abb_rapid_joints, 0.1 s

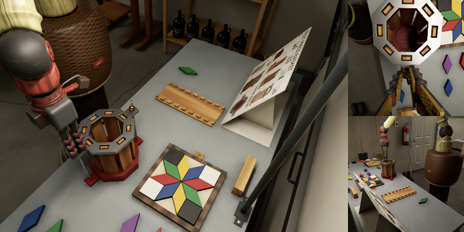R joints 39 26 31 81 1 42 55, 518 -388 197, 1 0 -100, 100 -8 0, 15. Torso joints 356. Base. Camera 908 -548 719, -33 57 -75, 84 53 3
MoveAbsJ [38.7,25.7,31.2,80.8,0.6,41.8,55.5], vmax, fine, tool0;
g_MoveTo 15.0;
Set_torso [356.0];
Set_base [0.0,0.0,0.0];

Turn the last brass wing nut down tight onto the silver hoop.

MoveAbsJ [38.7,25.9,31.1,80.7,0.7,42.1,82.3], vmax, fine, tool0;
g_MoveTo 12.4;
Set_base [-0.1,0.2,0.0];
